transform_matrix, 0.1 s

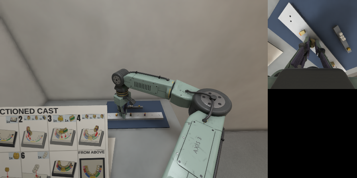R 692 137 43, 0 0 -100, 85 -52 0, 15. Base. Camera 244 12 518, 83 12 -54, 14 -99 0
matrix: 0.521 0.854 -0.002 0.692 0.854 -0.521 0.001 0.137 0.000 -0.002 -1.000 0.043; gripper: 0.015
base: 0.000 0.000 0.000

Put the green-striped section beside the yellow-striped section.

matrix: 0.506 0.863 -0.002 0.691 0.863 -0.506 0.001 0.138 0.000 -0.002 -1.000 0.058; gripper: 0.007
